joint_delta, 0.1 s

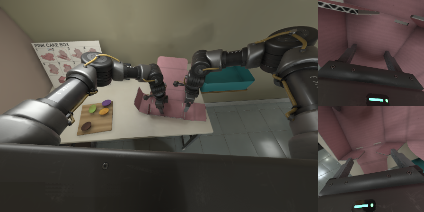R joints 90 18 -115 99 -65 -6 87, 493 -145 94, 3 -1 -100, 99 -11 3, 110. L joints 75 3 -108 76 -59 -6 67, 493 -4 16, -2 -17 -99, 100 -10 0, 80. Torso joints 826. Base. Head 3 60. Camera 109 4 686, 50 2 -86, 5 -100 0

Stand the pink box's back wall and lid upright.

R481497494465514512471460 L487497494480512499492500 T498 B500500500
